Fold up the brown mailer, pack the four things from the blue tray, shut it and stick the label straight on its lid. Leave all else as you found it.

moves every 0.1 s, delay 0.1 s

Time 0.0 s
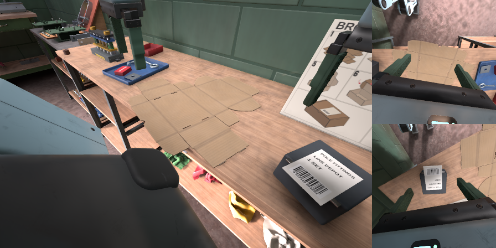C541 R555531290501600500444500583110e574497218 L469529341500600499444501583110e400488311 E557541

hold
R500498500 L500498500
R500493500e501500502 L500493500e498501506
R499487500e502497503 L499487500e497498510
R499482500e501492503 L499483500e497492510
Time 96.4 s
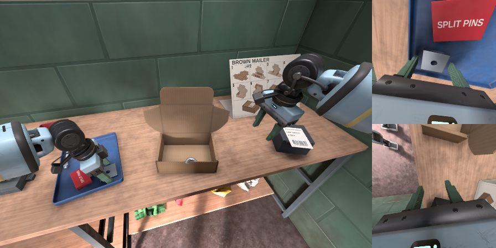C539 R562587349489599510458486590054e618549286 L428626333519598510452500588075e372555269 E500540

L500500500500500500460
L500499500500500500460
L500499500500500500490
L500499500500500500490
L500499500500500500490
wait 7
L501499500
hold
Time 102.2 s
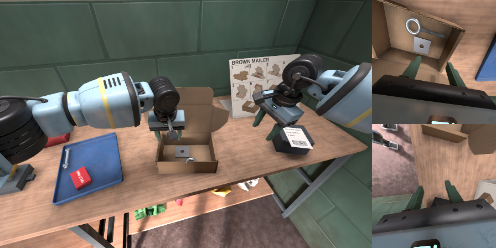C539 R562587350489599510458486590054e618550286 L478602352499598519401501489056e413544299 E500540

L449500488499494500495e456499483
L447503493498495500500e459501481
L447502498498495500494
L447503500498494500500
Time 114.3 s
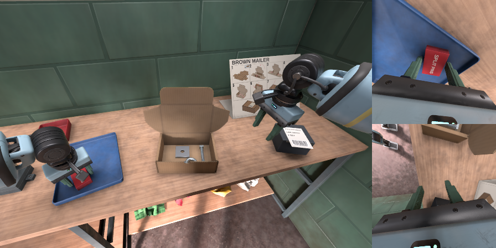C539 R562587350489599510458486590054e617549286 L406625326486598515429500430058e367550261 E500540

hold
L500500500500500500497
hold
L500499500500500500497
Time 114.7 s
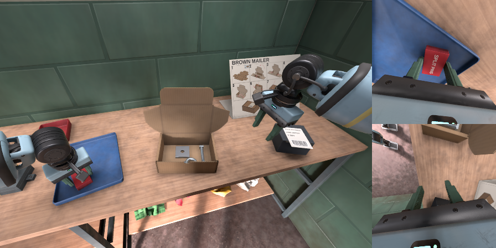C539 R562587350489599510458486590054e617550286 L406626326486598514429500430052e367550261 E500540

hold
L500500501500500500497
hold
hold
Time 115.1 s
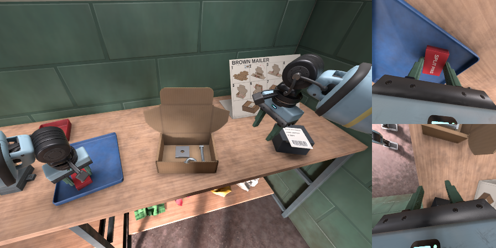C539 R562587350489599510458486590054e617550286 L406626326486598514429500430047e367550262 E500540

hold
hold
L502479500500501500500
L507460502500502500500
L522461508501505500500
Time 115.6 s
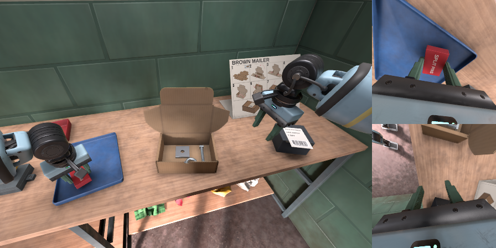C539 R562587350489599510458486590054e618550286 L407617327486598515428500431047e367548261 E500540

L538475512500509500500e516491525
L546483515500511500500e523492532
L548485516500511500500e525494532
L549487516500511500500e528495532
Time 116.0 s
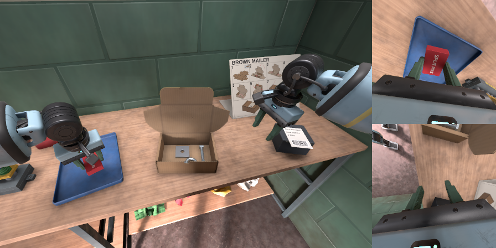C539 R562587350489599510458486590054e617550286 L425608333488598517418500442047e375545273 E500540

L549489515500511500500
L549489515500512500500
L548491516500512500500
L549493516500511500500e536496526
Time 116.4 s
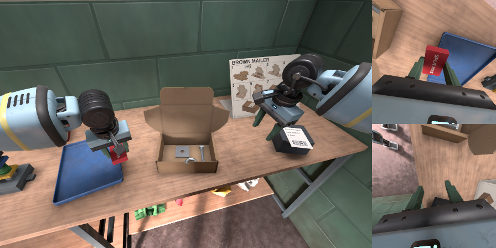C539 R562587350489599510458486590054e617550286 L446604340491598518409500458047e388543286 E500540

L549495516500511500500e538496524
L549496516500512500500e538498521
L549497516501512500500e540500519
L549499517501511500500e542501517
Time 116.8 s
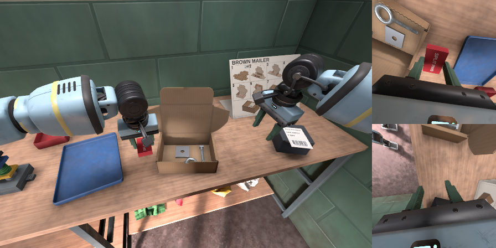C539 R562587350489599510458486590054e617550286 L467602347494598520403500474047e405542296 E500540

L549499518500511499500e544501515
L549501518500511499500
L547504517500511500500
L538515514501509500500
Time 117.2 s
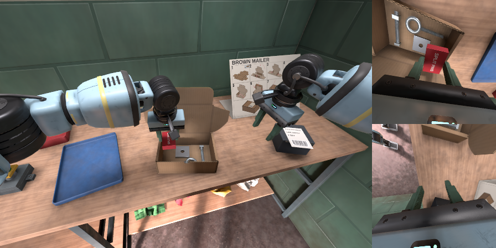C539 R562587350489599510458486590054e617550286 L488602356498598520400500490047e426544302 E500540

L528528510501507500500
L514541506
L504546502e510522499
L499538500
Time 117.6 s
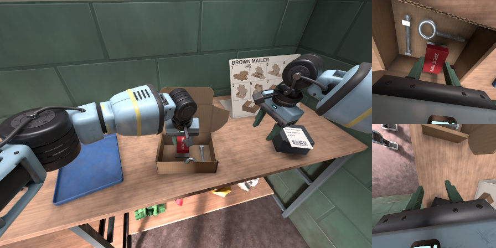C539 R562587350489599510458486590054e617550286 L496620358499598520400500496047e435553302 E500540

L499525500500500500515
L499514499
hold
hold
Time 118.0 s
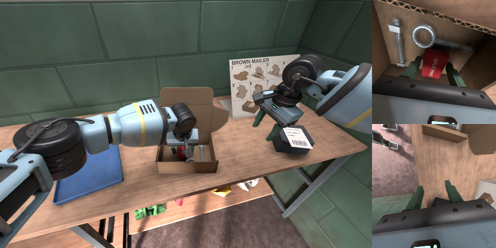C539 R562587350489599510458486590054e617550286 L496625358499598520400500496062e436556302 E500540

hold
hold
hold
hold
R494498505499506504500 L500478500
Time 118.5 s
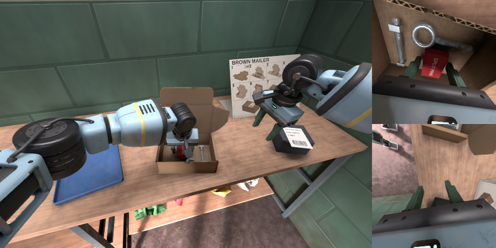C539 R562587350489599510458486590054e617550286 L496625359499598520400500496062e436556302 E500540

R488496509498512507503 L499456500
R486495511497515508500 L495447500502502499500e485470502
R486495511497515508500 L488454498502506498496e477473500
R486495511498514508500 L478468496504510497500
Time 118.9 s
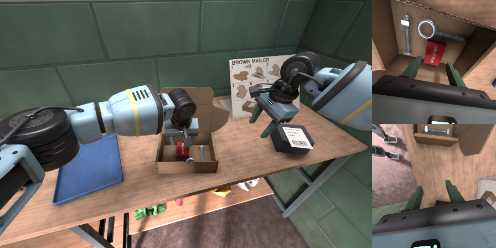C539 R557585353481598509475486596057e614550289 L494608358501597522400501499062e429545302 E500540

R486495512498514508503 L470482493506514496497
R486496512497515508500 L466490491507516495500
R487494512497515509500 L465490492508517495497
R487494511498514509500 L466491492508516496500
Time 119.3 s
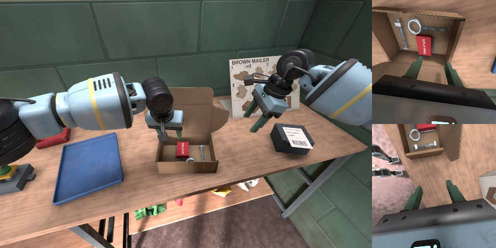C539 R551583358471595510498489599060e610551291 L481600355512595530402506520053e407544297 E500540

R487495511498514508503 L467492493507516496500
R486495512498514508500 L470491496507516495500e459500477
R486495512497514508500 L474491499507516495500
R487494513497515508500 L479490503507517496500
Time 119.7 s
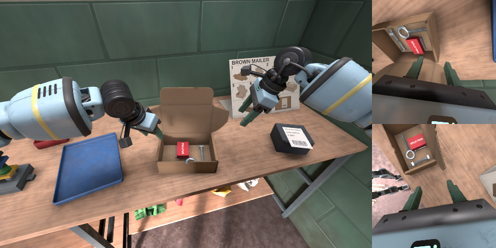C539 R545581363462591513520494598063e607551293 L468596352527589536411509544053e389545287 E500540

R488494512498514508500 L483490506507517496503
R493497507499508505500 L486490508507516495500
R498500502 L487490509507516495503
L488490510507516495500
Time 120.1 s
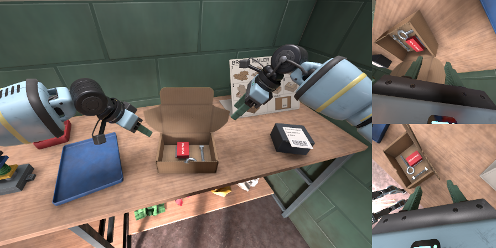C539 R541579367456588517536500593063e605552294 L461591355542583537425509565059e382547280 E500540

R500500500500500500500 L490490510507517495500
L490489511508517496500
L490490511508516496505
L490490510508516495500
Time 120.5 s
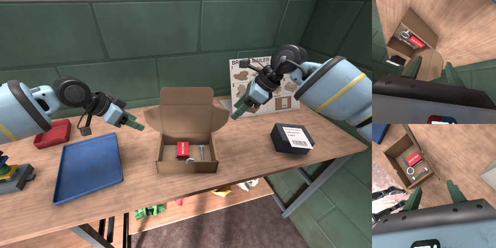C539 R541579367456588517536500593063e605552294 L456586359556575534444505582063e380550278 E500540

L490491509507516495500
L494494506504510497500
hold
hold
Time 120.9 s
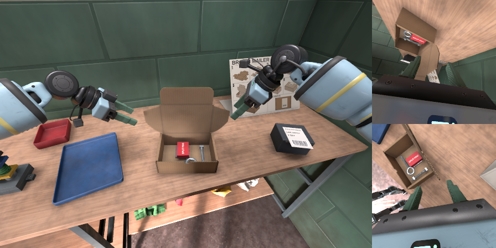C539 R541579367456588517536500593063e605552294 L453583362566569529459501591064e381552279 E500540

hold
R491517505 L515513507
R483533509500499500497 L529525513500501501496e521508517
R483537509 L531529513e522509517
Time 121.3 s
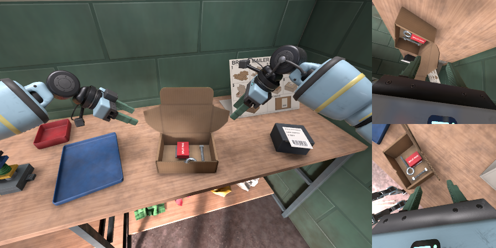C539 R539583368456588517535500594063e602555296 L457587364566569529459501591063e385555283 E500540

R488526507 L522520510501500500476e516507511
R492514500501502500500 L512511501501498499500
R495504495501504500460 L506503495501496499467
R498500494500505500460 L502500493500495500500
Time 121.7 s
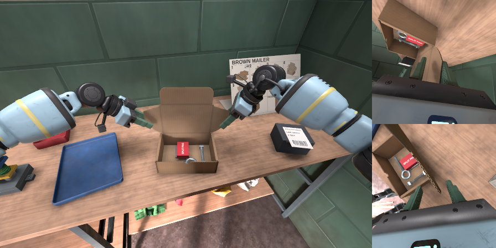C539 R534593370456588518537500593053e600558296 L465594367566569530458500591028e388556285 E500540

R498500494500505500466 L503500494500496500500
L503499497500498500500
hold
hold
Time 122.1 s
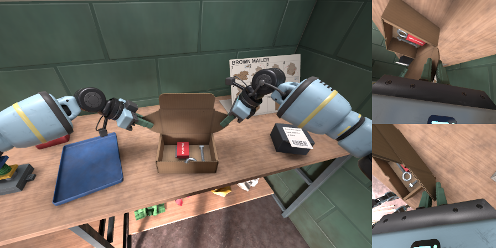C539 R533593368457588520542500591012e602559295 L466594365564569533454500589012e387556284 E500540

R499500499500500500488 L500500499500500500487
hold
R502501501
hold
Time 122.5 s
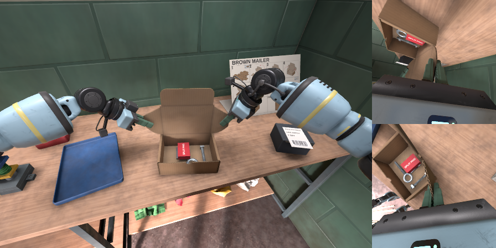C539 R532593368457588520541500591002e602559295 L467594365564569533454500589002e387556284 E500540

R502501501499502500500 L499500501500498500500
R501501499500509500500 L500500499500491501500
R500501496500516500500 L501500497500484500500
R498501495500519500500 L503500495500481500500
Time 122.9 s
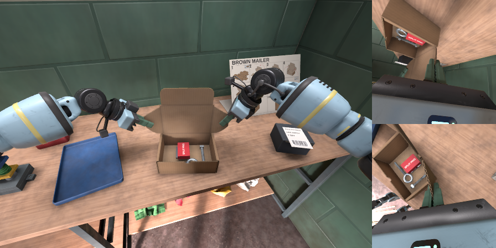C539 R532593367458588523548500588002e603559294 L467594364561569538447500585001e385554283 E500540

R498501495500520500500 L503499494499480500500
R497501495499521499500 L504499494499480500500e499490501
R496501495499521499500 L505499495499480500500
R496501495499521499500e498496502 L506499495499481500500
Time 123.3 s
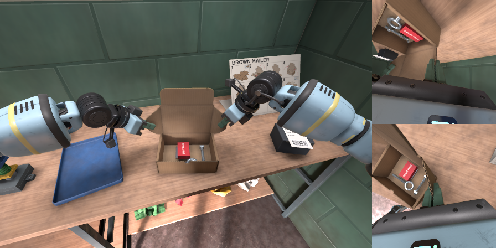C539 R530592364466588534571500570002e605559293 L469594362547569554425500566001e385551282 E500540

R495501496499520499500 L506499496499481500500
R495500496499520499500 L507499496500480500500
R494500496500520499500 L508498496500480499500
R494500497500520499500 L508498497500481499500
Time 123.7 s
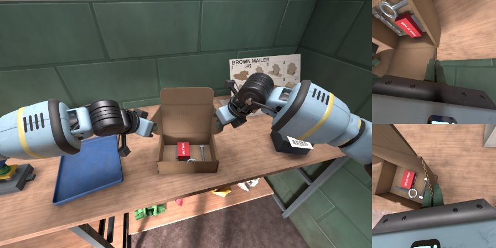C539 R528593362477588542589501546002e602558295 L471594360529569566408500540001e390554286 E500540

R493500497499520499500 L508499498500481499500
R492501497500520499500 L509499497501481499500e523502513
R492502497502519499500 L509499497502482499500e524502513
R493502497504518500500 L509500496504483499500e524505511
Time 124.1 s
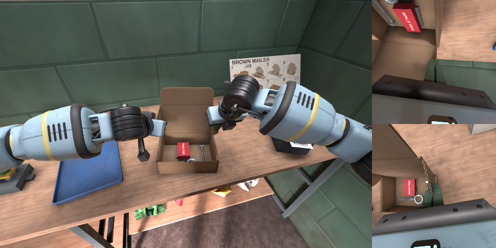C539 R525593361493587548599501513002e596558298 L475594359505568573400499508001e400555292 E500540

R493504496506517500500 L509502496507484498500e523509509
R494505494510513500500 L508504494511488498500e518511506
R496509493514509500500 L506506492514492498500
R497510492517504499500 L505507491517497499500
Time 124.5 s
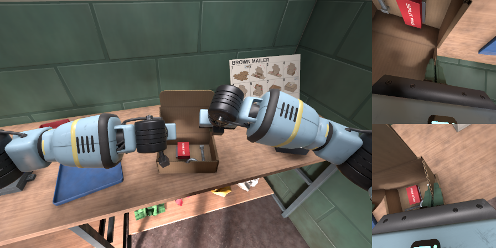C539 R522595359502579561600503493002e593561298 L477596357490557582401501487001e408560295 E500540

R499510492518501499500 L504508491518500499500
R499511493517498498500 L503508492518503500500
R500511494516498497500 L502508492516504501500e498512495
R500510495512497497500e505503496 L502507493513504501500e498508496
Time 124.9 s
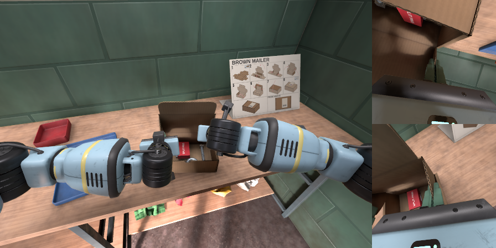C539 R522598356502560580600506493002e597568295 L477600354489533594401503488001e408567293 E500540

R498508495510497497500e502486503 L502506495510504501500e498506497
R498507496508497497500e498463511 L502505495508504501500
R499505498505497497500e496465510 L502503496505504501500
R500503499501498497500e496483505
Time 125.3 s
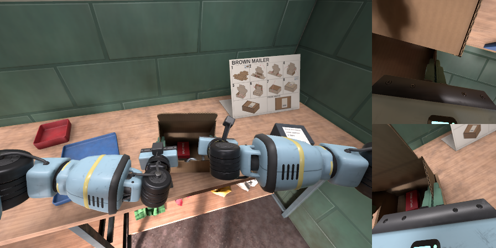C539 R523601355500550587600505497002e598557297 L476602353491521597401503490001e407570292 E500540

hold
hold
R499502499500500498520
hold
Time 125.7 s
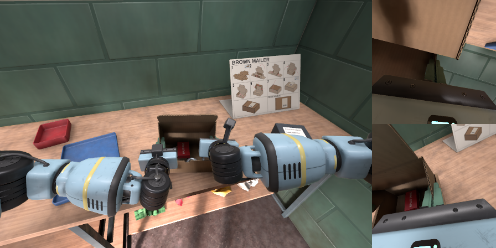C539 R523601355499550587600505498003e598556297 L476602353492521597400503491001e407570292 E500540

hold
hold
R500500499
R500493489
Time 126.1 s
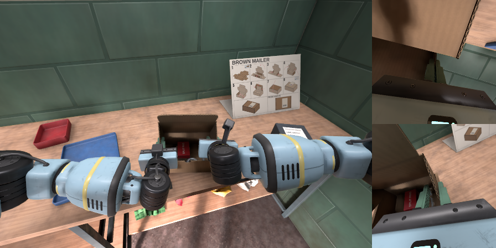C539 R523601354500550587600503498022e598556297 L476602353492521597400503491001e408570292 E500540

R500484476499499500506
R502479468497495497500e512484496 L502501499
R505479467495490493513e517477494
R513479478494489492500
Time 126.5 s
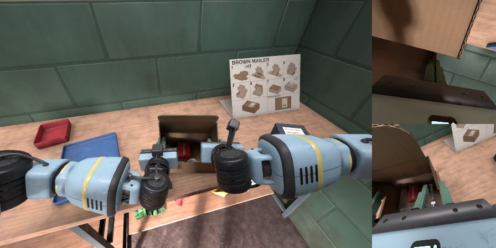C539 R524594343496553585600498506036e603551296 L477602353493521598400503492001e407570292 E500540

R522479492495491494508
R526477500496492495500
R526478501496493495510
R522477504496493495500
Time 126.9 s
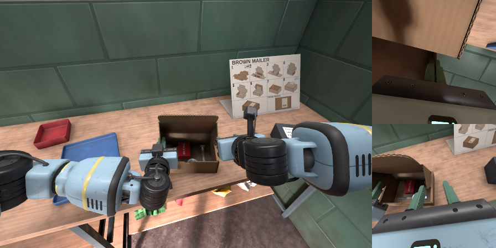C539 R534584341491559580598490518054e616542288 L477602353493521597400503492001e407570292 E500540

R516476508496493496510e519479483
R513475510496493496500
R513475510497493495510
R511476513497493495500
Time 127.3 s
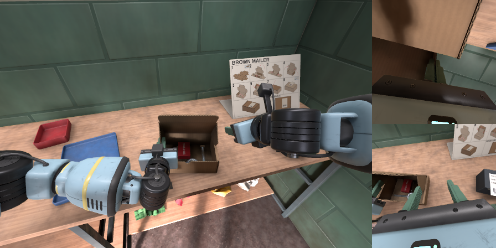C539 R540574345487564576594485529074e622534281 L477602353493521598400503492001e407570292 E500540

R506478518496493495510
R503479521496493496500
R502479521496493496512
R492479525495491494500e483482511
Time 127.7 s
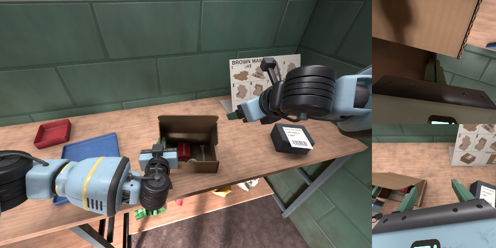C539 R542564353483569571590480540096e622529281 L477602353493521597400503492001e407570292 E500540

R477482530494487492500
R465491526493486490500
R459501515493486490500
R464510501493486491500
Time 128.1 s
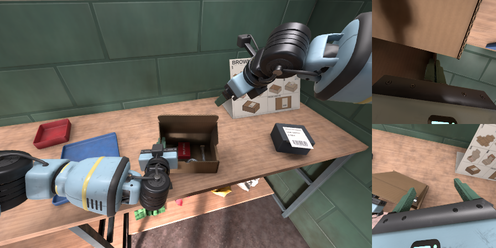C539 R529560363481578560576474559096e606522291 L477602353493521597400503492001e407570292 E500540

R474514491493485491500
R483515484493485491500
R488515481493486491496
R491520482493486491500
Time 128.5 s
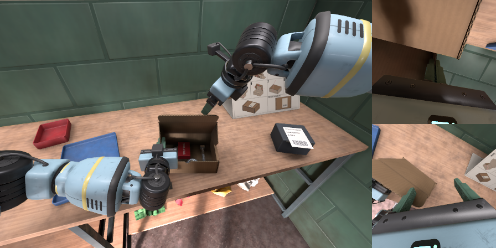C539 R520566357481586547558471576095e599522295 L477602353493521598400503492001e407570292 E500540

R492526484493486491487e489503506
R493531489492486490500
R494532496492485490488
R493530500492485490500
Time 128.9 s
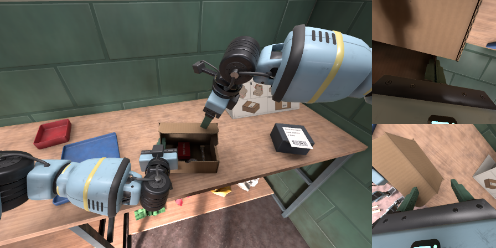C539 R516577353484593533536474590070e593525298 L477602353493520598400502492001e408570293 E500540

R495526505493486490488
R495522505493486490500
R496518506494486491491
R496518504494486491500
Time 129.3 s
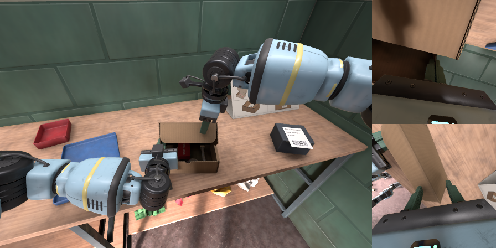C539 R513585354492598520512481597049e583529302 L477603353493521597400503492001e408570292 E500540

R497518504494487491500
R499514503496491493500
hold
hold
